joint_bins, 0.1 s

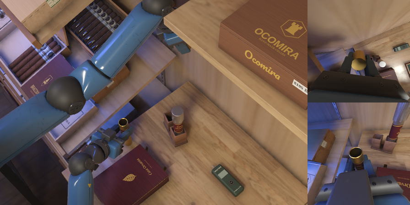R joints -51 24 86 -36 -55 39, 582 229 95, 86 29 -42, 31 -95 -1, 29. L joints -1 86 32 0 -97 147, 824 205 357, 37 0 -93, -51 -84 -20, 36. Torso joints 641. Camera 301 -407 1269, 30 46 -83, 78 -63 -7

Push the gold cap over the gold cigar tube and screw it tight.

129 133 130 128 121 126 54 128 128 128 128 128 128 73 128
